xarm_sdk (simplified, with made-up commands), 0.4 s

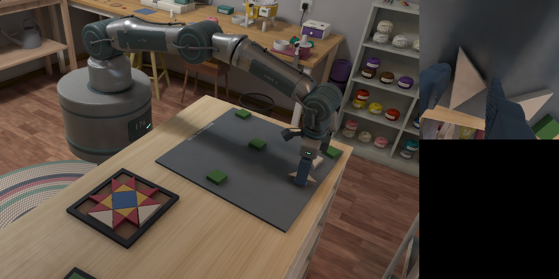R 793 -62 31, -2 21 -98, -7 98 21, 49. Base. Camera 874 -935 676, -34 75 -57, 89 45 6
arm.set_servo_cartesian([793.2, -61.7, 30.9, 168.0, 0.0, -175.7])
arm.set_gripper_position(465)
base.move(0.0, 0.0, 0.0)

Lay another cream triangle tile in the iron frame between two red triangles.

arm.set_servo_cartesian([793.6, -61.8, 31.4, 168.0, -0.1, -175.7])
arm.set_gripper_position(352)
